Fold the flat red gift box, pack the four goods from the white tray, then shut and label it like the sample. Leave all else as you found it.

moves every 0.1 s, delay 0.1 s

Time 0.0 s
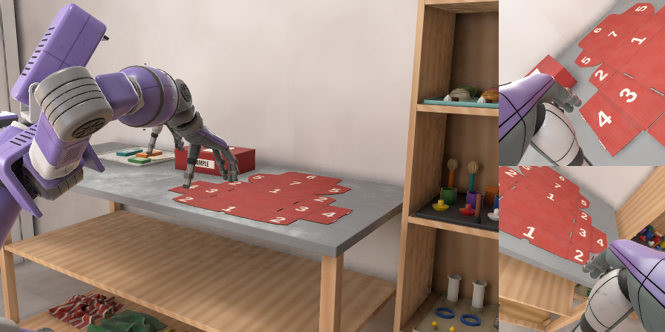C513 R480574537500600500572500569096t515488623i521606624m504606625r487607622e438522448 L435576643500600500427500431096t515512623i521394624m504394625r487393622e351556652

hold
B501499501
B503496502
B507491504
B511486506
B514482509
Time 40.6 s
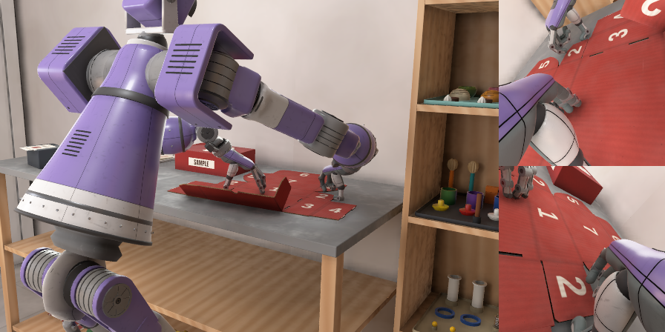C513 R564611635493599515458483589030t514516607i516577607m506543574r490540566e547547545 L497608637504600502401505486096t515515622i521394624m504394625r487393622e398564620

R495492504498500497500t505501499 Lt501487504
R494488505498500496500t505502499 Lt501486504m501498500
R492484506497500495500t506503499 Lt501486504
R488482507496500494500e509483496 Lt501486504
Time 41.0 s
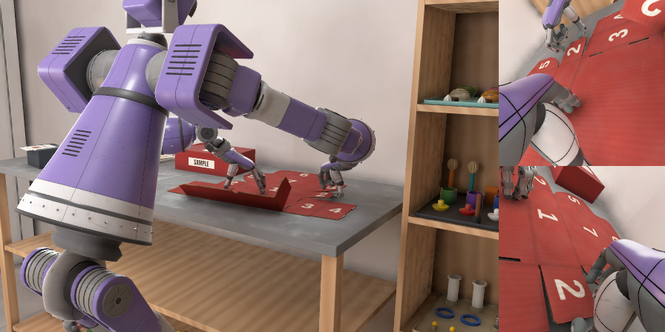C513 R563607635498599513457487589031t513515608i516577607m506543574r490540566e549545543 L497608637505600502401505486096t515515622i521394624m504394626r487393622e398564620

R484480510495500492500t507503498e508479500 Lt501485504
R483482510496500493500t507503498
R500499501501500500500t507504498 Lt501484505m502498501
R519519490506499508500
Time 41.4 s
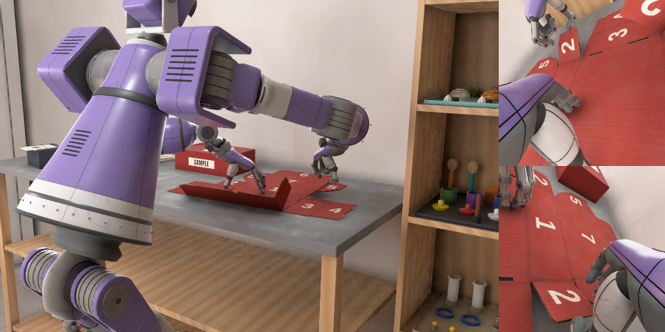C513 R559598637510599507456498590029t515516607i516577607m506543574r490540566e553537543 L497608637504600502401504486096t515514622i521394624m504393625r487393622e398564621

R519531490508498511500t504501499
R508532496509498511500t498498500 Lt501485504
R492522505508499510500t496497501 Lt501484504
R481505512506499507500t495497501 Lm501499500
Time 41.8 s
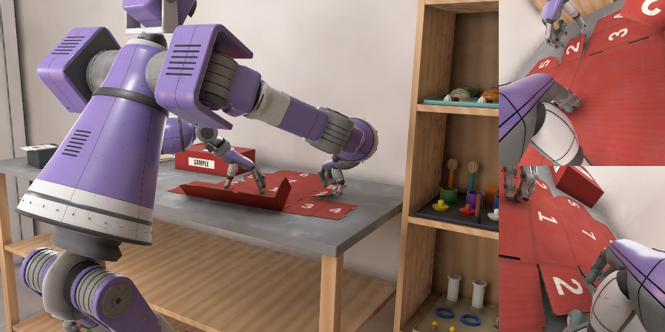C513 R564608634495598518454482587027t520519606i516578607m506543574r490540566e549547543 L497608637504600502401504486096t515513623i521394624m504393626r487393622e398564621

R481485514506497505500
R483472514507496504500 Lm501500500
R479469516504495503500e505490500
R472475520501494501500e500488510 Lt501483504
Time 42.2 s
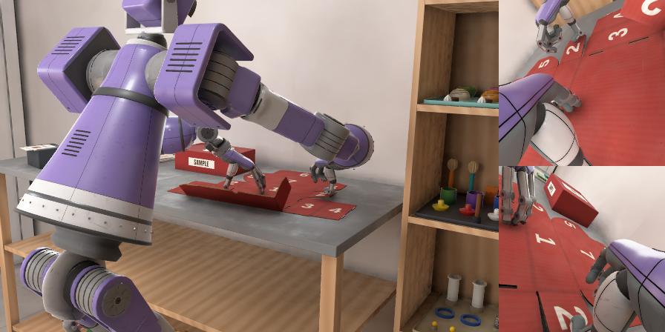C513 R556603639485595527453469583029t516516607i516578607m506543574r490540566e548549543 L497608637504600502401504486096t515513623i521394624m504393625r487393622e398564621

R467488524499493499500e492492520
R465501524497493498500e485495526
R467514521495494497500e480499528
R471522519495496497500e477502529 Lt501482505m501501501
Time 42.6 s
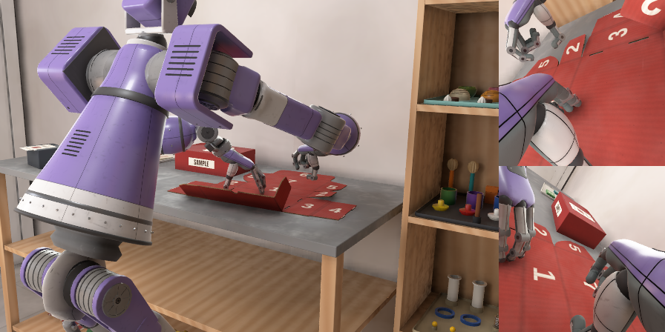C513 R541597648483596524445471578030t515516607i516578607m506543574r490540566e545545550 L497608637504600501401504486096t515513623i521394624m504393625r487393622e398564621

R479529514495498497500
R487527509497499498500
R494517504
Lt501482504
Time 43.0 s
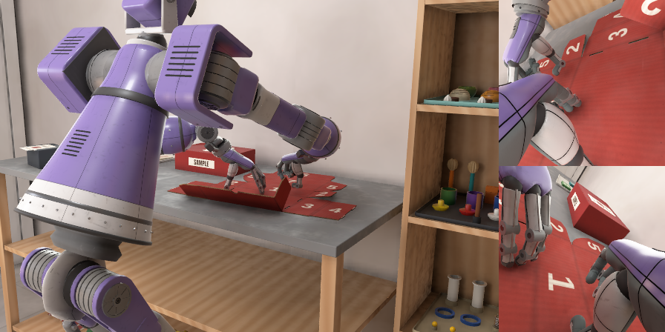C513 R531607653487598518441478577030t515516607i516578607m506543574r490540566e534546561 L497608637504600502401504486096t515513623i521394624m504393625r487393622e398564621

R502501501
Lm501502501
Lt501481504
hold
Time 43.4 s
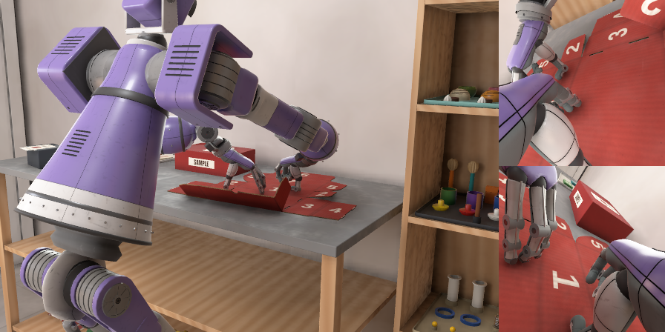C513 R530608653487598518441478577030t515516607i516578607m506543574r490540566e533547561 L497608637504600501401504486096t515513623i521394624m504393625r487393622e398564621

hold
R502502501
Lt501480505
R501501502
Lm500503501
hold
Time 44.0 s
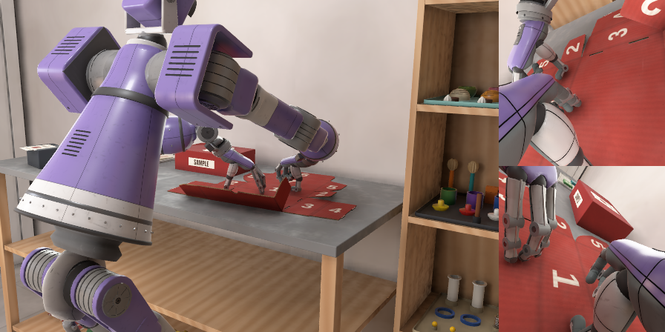C513 R531609654487598518441478577030t515516607i516578607m506543574r490540566e533547562 L497608637504600502401504486096t515513623i521394624m504393625r487393622e398564621

R511498495502501499500
R528491484506504498500 Lm501503501
R542487476508505497500
R544488474509505497500 Lt501480504
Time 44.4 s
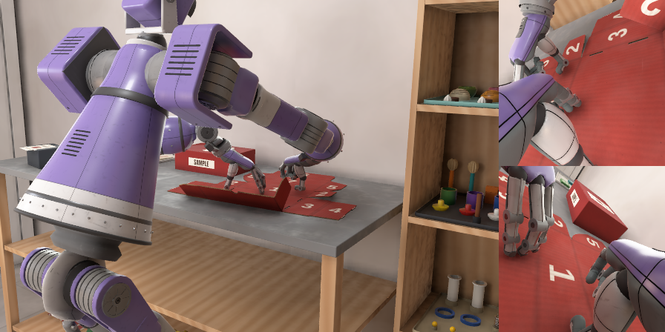C513 R536606651489597522442476578030t515516607i516578607m506543574r490540566e539548555 L497608637504600501401504486096t515512623i521394624m504393625r487393622e398564621

R543490474509506498500e524501460
R544494472507506499500
R540504474506506499500 Lt501480504m501504501
R535517478505505499500
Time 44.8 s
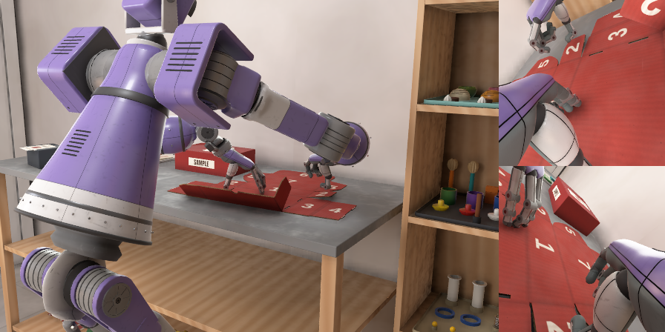C513 R556601640495594535448467579030t515516607i516578607m506543574r490540566e551549538 L497608637504600501401504486096t515513623i521394624m504393625r487393622e398563621

R522522486503503500500
R507518497
R496512504 Lm501504502
R491506507
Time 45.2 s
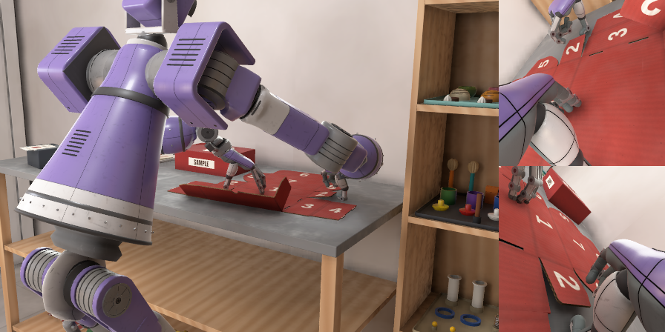C513 R566608633497591540452463580030t515516607i516578607m506543574r490540566e550553534 L497608637504600501401504486096t515513623i521394624m504393625r487393622e398563621

R488504508500500500500t501500500 Lt502479505
R485503510501500501500
R487499509503499501500
R490493507505498502500t502501500 Lm501505501
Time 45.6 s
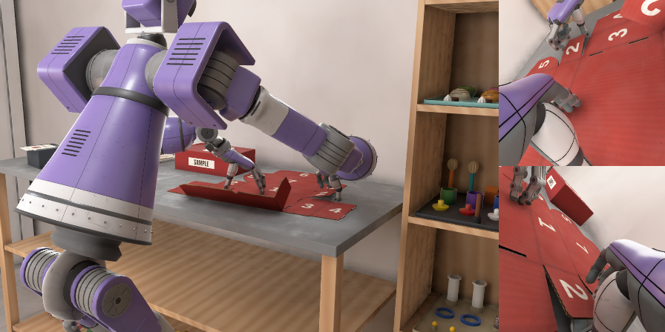C513 R561609636497591541452463580030t515516607i516578607m506543574r490540566e549555534 L497607637504600502401504486096t515512623i521394624m504393626r487393622e398564621

R492485507504497502500e503497498
R490478509502497501500e507490499
R485475513500497500500
R478478517500495500500 Lt502479504
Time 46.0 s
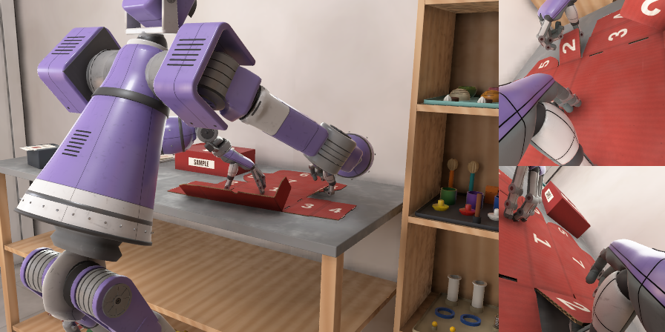C513 R556602639494589545450458576029t517517607i516578607m506543574r490540566e550553534 L497608637504600502401504486096t515512623i521394624m504393625r487393622e398564621

R471485521499494499500
R466496523496494498500 Lt501480504
R465507524495494497500t499500499 Lm501505501
R468519521494496496500
